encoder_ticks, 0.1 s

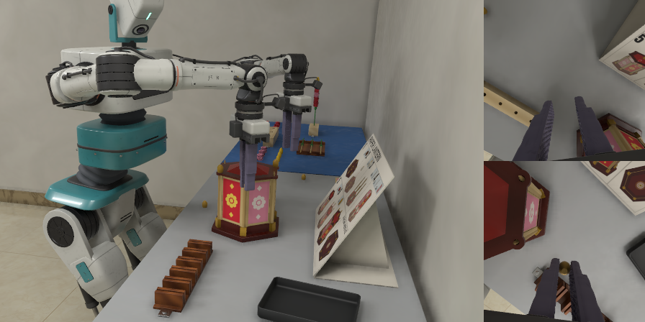R joints 104 33 -102 87 101 -86 8, 512 -167 188, 1 0 -100, 70 -71 1, 16. L joints 91 40 -81 87 90 -99 -81, 516 218 197, 0 0 -100, 79 -62 0, 32. Torso joints 315. Base. Camera 869 -1168 559, -33 90 -28, 93 36 3
3229,2424,893,3042,3200,1064,2144,16,3082,2498,1125,3039,3074,918,1130,32,315,0,0,2048

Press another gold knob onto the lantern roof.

3262,2374,904,3062,3237,1048,2212,0,3053,2570,1117,3051,3056,946,1080,32,316,0,0,2048
